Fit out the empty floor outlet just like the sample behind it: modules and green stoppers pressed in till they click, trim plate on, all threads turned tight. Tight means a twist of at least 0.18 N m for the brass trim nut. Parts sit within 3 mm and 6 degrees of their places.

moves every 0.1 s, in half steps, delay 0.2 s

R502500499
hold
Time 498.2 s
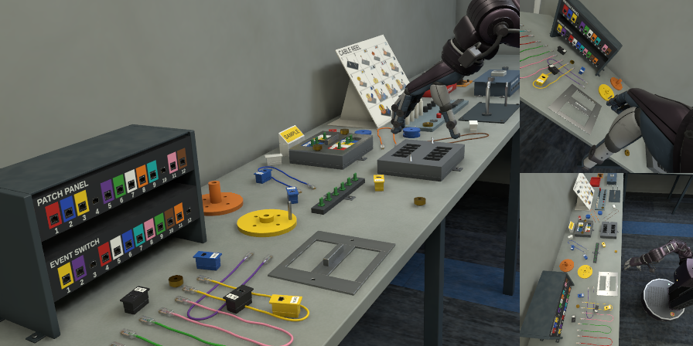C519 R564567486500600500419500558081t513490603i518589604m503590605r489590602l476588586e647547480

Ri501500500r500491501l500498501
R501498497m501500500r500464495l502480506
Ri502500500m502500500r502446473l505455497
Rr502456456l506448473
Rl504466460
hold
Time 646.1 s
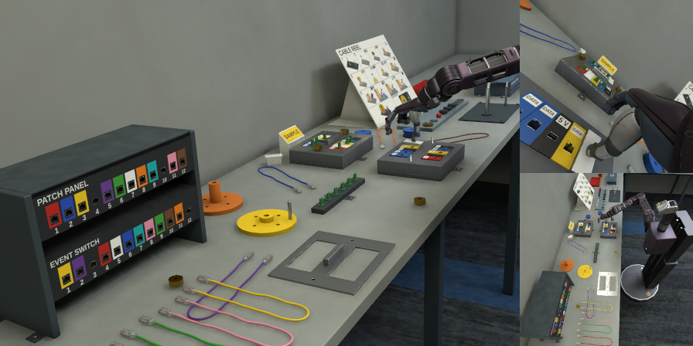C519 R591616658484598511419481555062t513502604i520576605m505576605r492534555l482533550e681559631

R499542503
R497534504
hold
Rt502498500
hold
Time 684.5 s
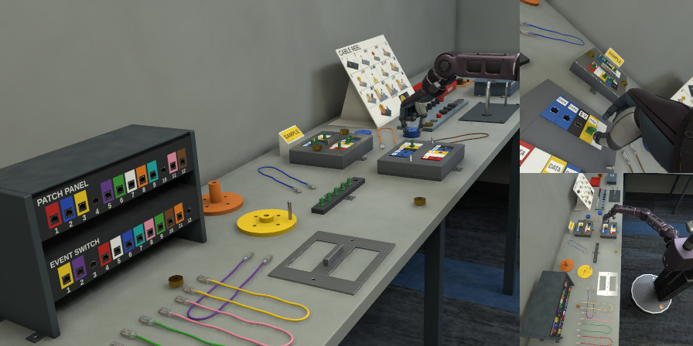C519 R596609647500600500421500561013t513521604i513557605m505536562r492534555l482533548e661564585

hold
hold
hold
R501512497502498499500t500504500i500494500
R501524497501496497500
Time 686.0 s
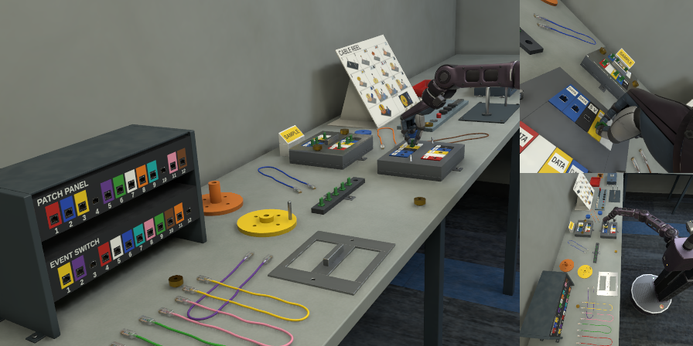C519 R596618647500600500415500553000t513532604i514547605m505537562r492534556l482533550e659567585

Rt500503499i501496499
Rt500506497i501491497m500500497r500500498l500500498
hold
Rt500507497r500500497l501500498
Rt501507498m500500497l501501498
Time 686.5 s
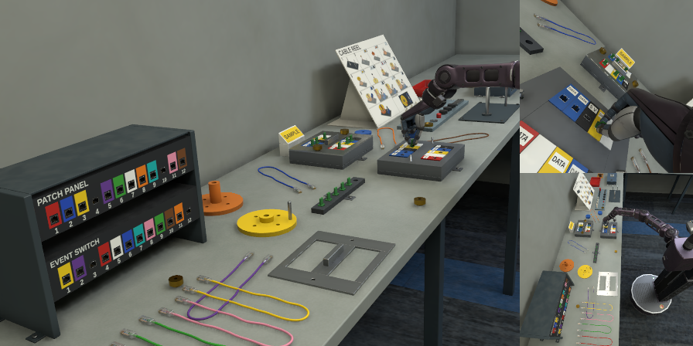C519 R596618647500600500415500553000t513534604i514546605m505537561r492534555l482533549e659567585

R501498497t502514495i503486494r500500498
Rt503523490i505477489m500500497r500500498l500500498
R501504497t503527486i505473485m500500497r500500498l500500498
R501512497t503526486i504473484r500500498
R501518497m500500498r500500498l500500498
R501524497m500500498r500501498l500501498
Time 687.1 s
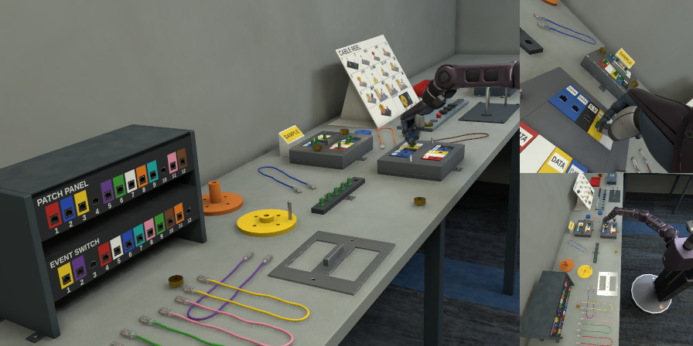C519 R596618647500600500415500553000t513535604i514546605m505537556r492534551l482534545e659567585

R501526497
hold
R501520497t504526486m500501499r500501499
R501508497
R501498497
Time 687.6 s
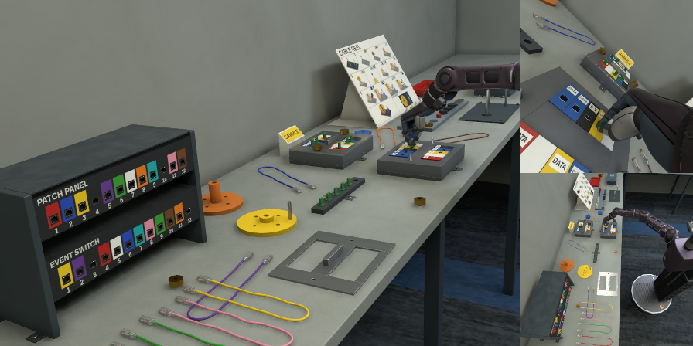C519 R596619647499600501415498553000t513535604i514545605m506537554r492534549l482535543e658568585

R501492497
R501490497r499501499
hold
hold
hold
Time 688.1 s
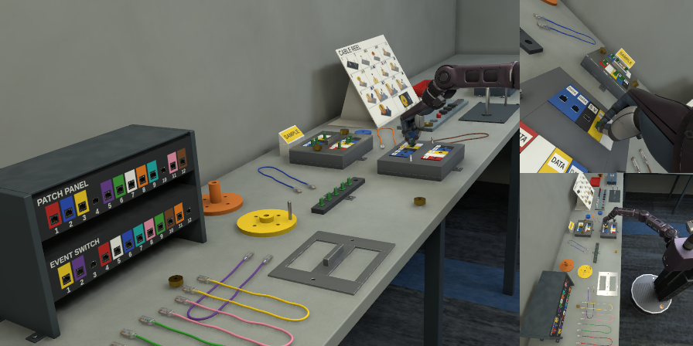C519 R596618647500600500415500553000t513535604i514545605m506538553r492535548l482535543e659567585

hold
R503492496t503524488i505476487
R503488496t503519491i504481490
R503486496t502516493i503484493
R500488496t502513495i503486494
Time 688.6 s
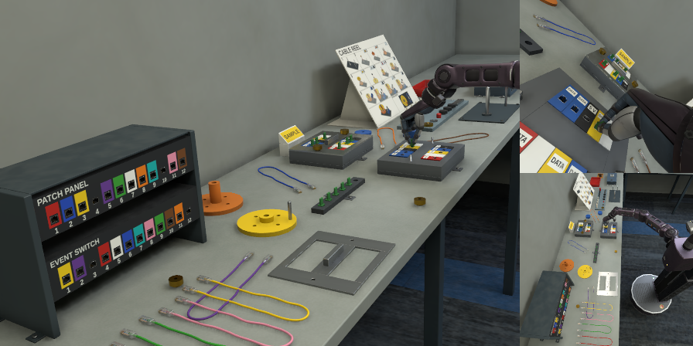C519 R596617647500600500415500553000t513535604i514545605m506538553r491536547l482535543e659567585

R500488496t501511496i502488495
R501488497t502509497i501489496
Ri498490496
R501496497t503508497i500491496
Rt504508497i501491497
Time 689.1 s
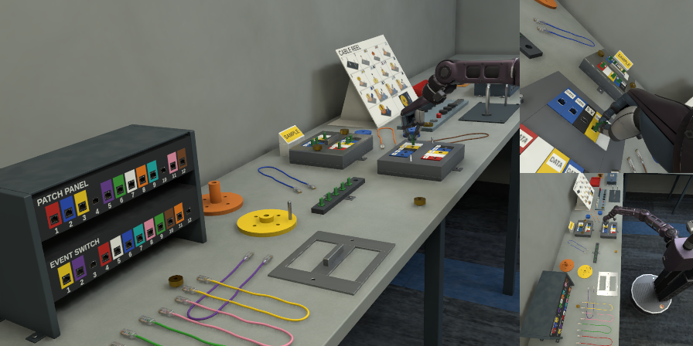C519 R596614647500600500415500553000t511535604i515546605m506538553r491536547l482535543e660566585

Ri501492497
Rt503508497
R501498497501506502500
R500498496503514505500t502507498i501492497
R500498496504522507500m500500501
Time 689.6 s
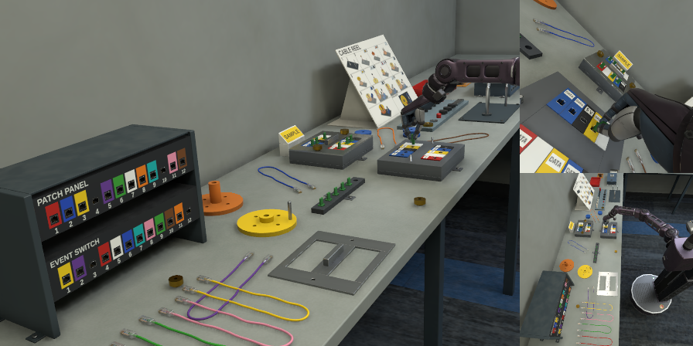C519 R596614647500600500415500553000t512534604i514546605m506538553r491536547l482535543e660566585

R502498495502524508500i501493498
R502498495502524508500r500500501l500500501
R502500495503524510500
R500498496504520507500
hold
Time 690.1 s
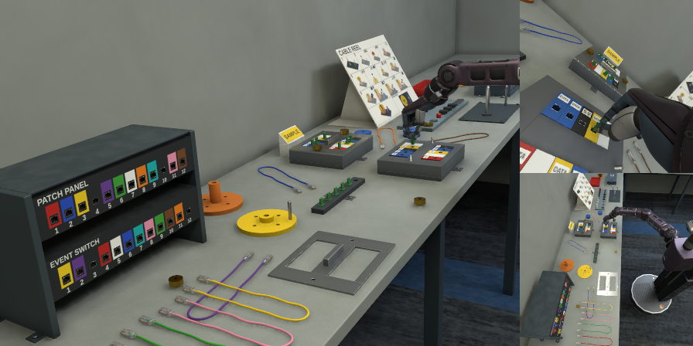C519 R596614646495600502425495566000t512534604i514546606m506538554r491536547l482535543e665565585

hold
hold
R502500499501492502500
R502502499501482502500
R502504499501476502500
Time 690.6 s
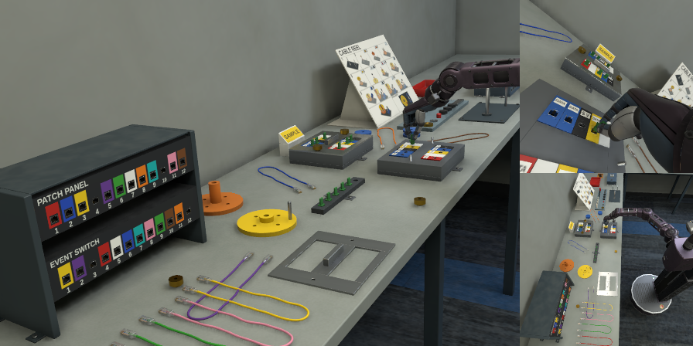C519 R596614646492600504431492572000t512534604i514546606m506538554r491536548l482535544e667565585

R500504500501476502500
R499502498501484502500
hold
hold
hold
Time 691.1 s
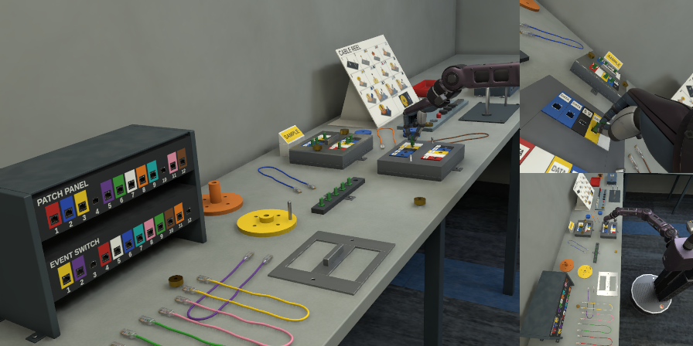C519 R596615647490599504421490560000t512534604i514546606m506538554r491536548l482535544e666566585

R502500499498500501500
R502500499497498499500
R501502497
R501502497
R501504497
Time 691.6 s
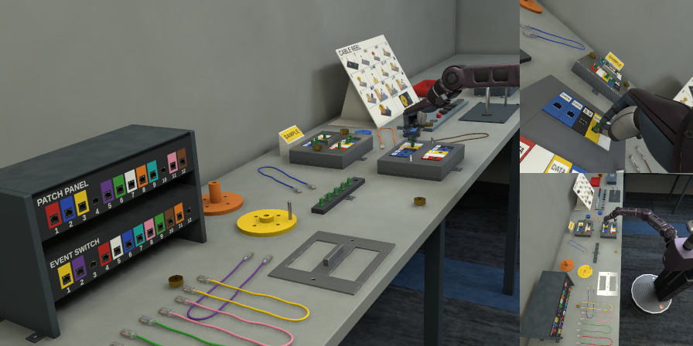C519 R596615647490599502420491559000t512534604i514546606m506538554r491536548l482535544e666567585

R501506497
R500506496
R500506496
hold
hold
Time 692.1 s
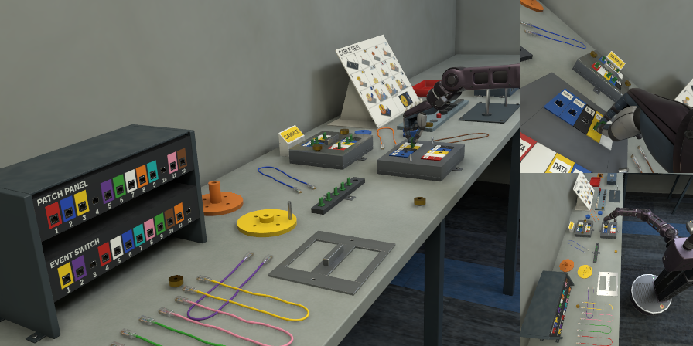C519 R596617647490600502420491559000t513534604i514546606m506538554r491536548l482535544e665567585

hold
R501502497t502509497i502489496
R501506497t503518492i504481491m500499501
R499514498t504527486i506473484
R501518497t504527485i506473484m500500499r500500499
R501522497t505528485l500500499
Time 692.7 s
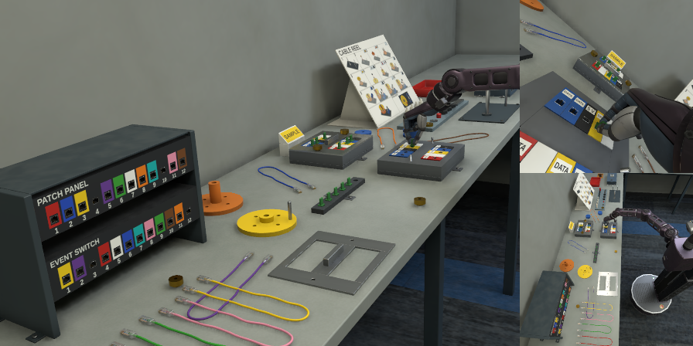C519 R596618647490600502420491559000t513534604i514546606m506538554r491536548l482535544e665567585

R501526497t505527486i506473484
R499528498t505526486
R499526498
R499516498
R500504500
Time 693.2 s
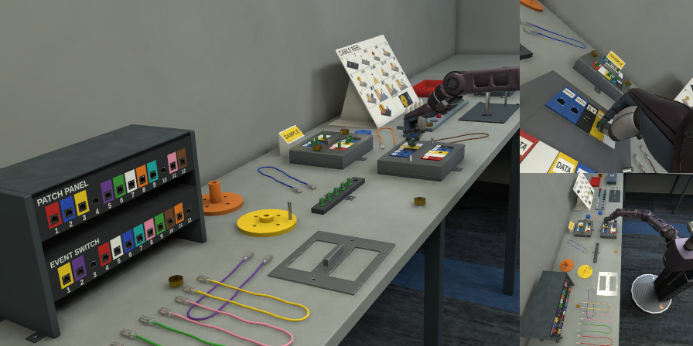C519 R596619646489599503420489559000t512536604i514546605m506538553r491536547l481535543e665568585

R500496500
R499492498
R501492497
hold
hold
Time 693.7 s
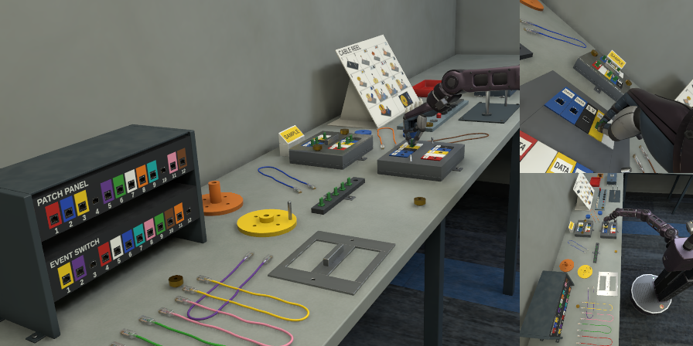C519 R596618647490600502420491559000t512535604i514545605m506538553r491536547l481535543e665568585

hold
hold
R500500496
R500504496
R501512497
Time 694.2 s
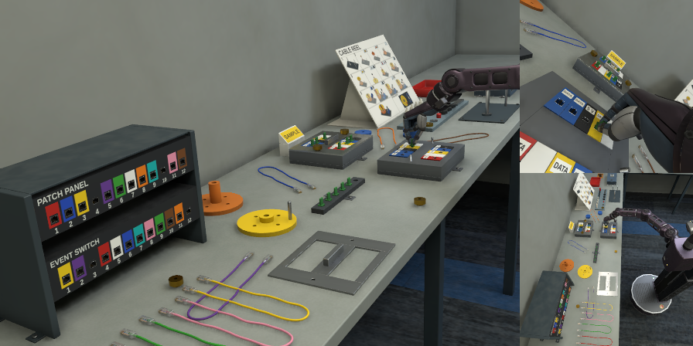C519 R596618647490600502420491559000t512535604i514545605m506538553r491536547l481535543e665568585

R501520497
R501526497
R499532498
R499532498
R499530498
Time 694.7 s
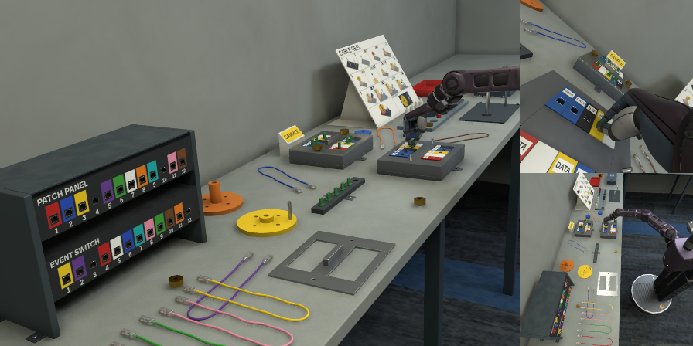C519 R596619647489599503420490559000t512536604i514546605m506538553r491536547l481535543e665568585

R500516500
R500502500
R500494500e503488501
R499490498
R501490497
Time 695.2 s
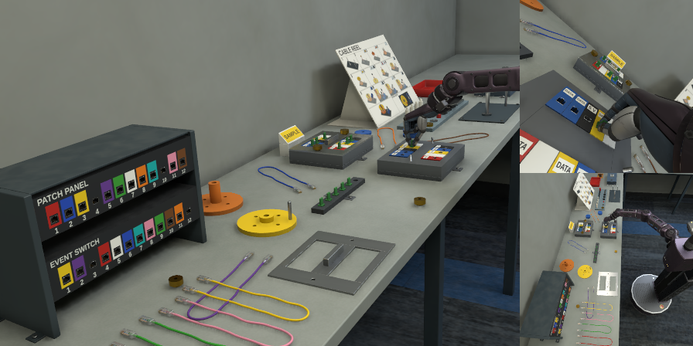C519 R596619647490599503420490559000t512536604i514546605m506538553r491536547l481535543e665568585

R501490497
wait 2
R501494497t502514494i503485494
R501496497t500501500i500500501
R501494497t500498500i500502500
R501490497t500496500i500504500
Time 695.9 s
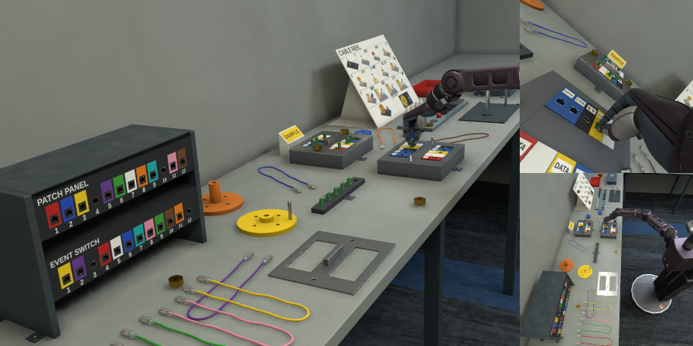C519 R596618647491600502420491559000t513535604i514545605m506538553r491536547l481535543e665567585

R501470497t500490499i499510498m500499502r500500501l500500501
R495454491t500488499i499513497m500500505r500499504l500500503
R468456465499498498500t500491500i499510497m500500505r500499503l500499503
R436474434500496496500t500496501i499505500m500500503r500499505l501498505
R407490409499496494500i500500501m500500502r500499504l501499503
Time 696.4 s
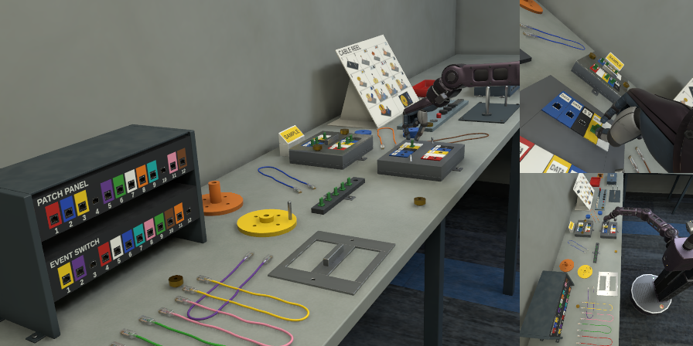C519 R596613647490600502420491559007t512526604i513553605m506537555r491535549l481535544e666565585

R395496399499496494500m500500502r500499504
R390500393499494494500r500500502l500500501e439498496
R390500393499494494500m500500502l500500501
R390502393499494494500r500500501
R393508396499494494500m500500502
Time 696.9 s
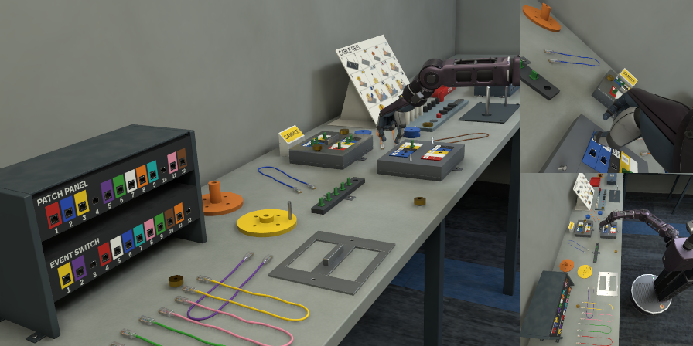C519 R575610627495600501417495556013t512522605i513558605m506537559r491534555l482533548e658565585

R403520404500494496500l501500501
R419532418500496496500
R446544445
R474544471499498498500
R494530489
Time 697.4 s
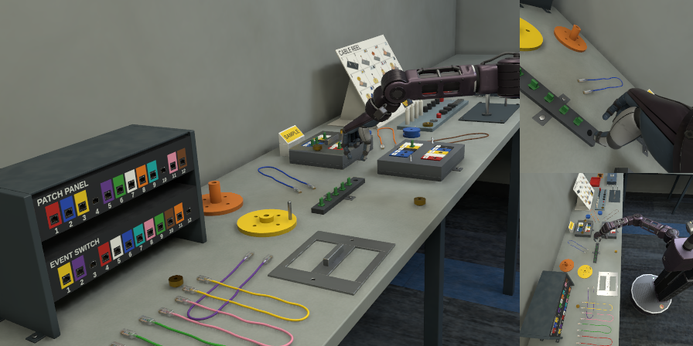C519 R550614603500600501415499552013t512522605i513557605m506537562r491534556l482533550e637567580

hold
hold
hold
R500512500501502502500t500506500i500496500e496498500
R499524503501504502500
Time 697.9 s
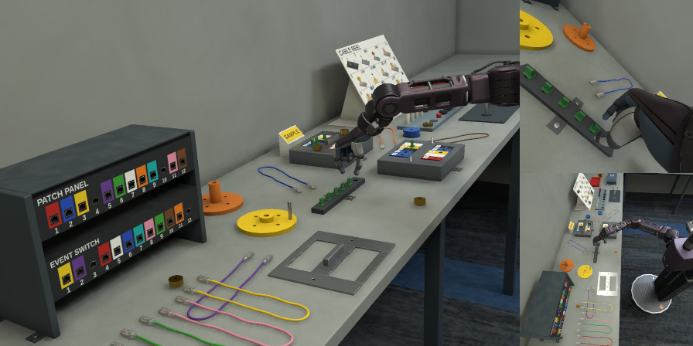C519 R546620600501600500414500552013t512522605i513557605m506537562r491534556l482533550e633570578

R498530501t500506500
R499526498500502500500t500506499i500496500
R501514497t500505500
Rt500505500i500496500
R501498497t500504500i500496500
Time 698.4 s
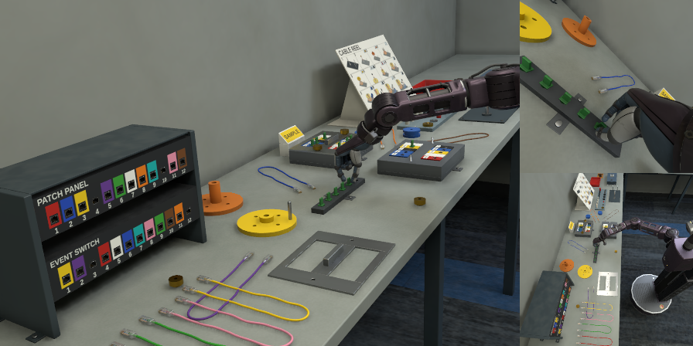C519 R546626600500600500415500553003t513529604i513553605m506537562r491534556l482533550e632571578

Rt500505500i500496500
Rt500504500i501496500
Rt500502500
Rt501504498i501496498r500500499
R501494497t501508497i501493497m500500497r500500497l500500498
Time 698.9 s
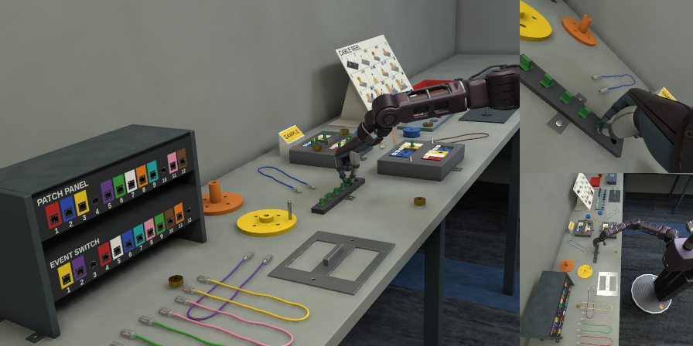C519 R546626600500600500415500553000t513534605i513548606m506537562r491534556l482533550e632571578

R501478497
R501454497i501493498
R502424499m500500497r500500498l500500498
R510408502i501492498r500500498
R544428520500502500500m500500497r500500498l501500498
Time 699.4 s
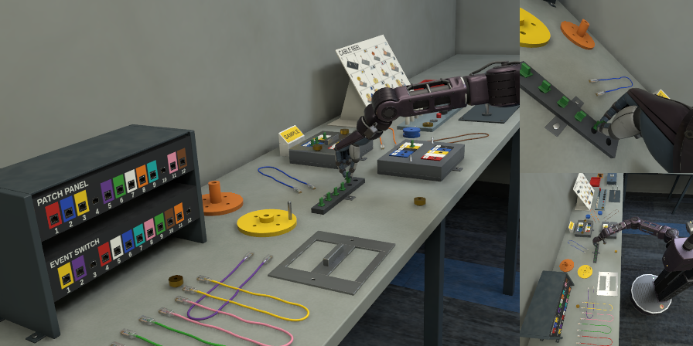C519 R546621600500600500415500553000t513535604i514548605m506537559r491534553l482533548e632570578

R584464540501504502500
R611490557501506502500t501508497m500500498r500501498l500501498
R620498561501506502500
R620498561501506502500
R618500558501504502500
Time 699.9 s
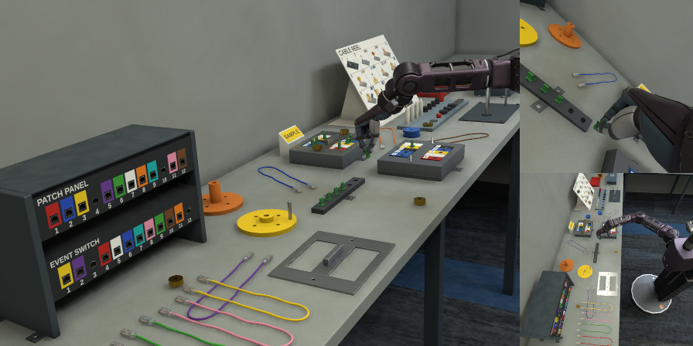C519 R562609609499600501417498556000t513535604i513547605m506537555r492534550l482534545e646564583

R619498560501506502500m500500499r500501499l500500499
R622500560501506502500
R619500560501506502500
R616502559501506502500
R607506554501506502500
